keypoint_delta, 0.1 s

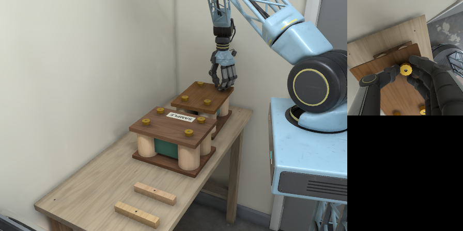R 217 579 1416, 0 100 -1, 64 0 -77, 25, tips 0 -23 175, 30 18 177, 0 25 179, -30 16 177. Base. Camera 754, -1 47 88, 100 3 0

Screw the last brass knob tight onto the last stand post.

R500498498522500496480501508t500510497i500500500m500490497r500500500
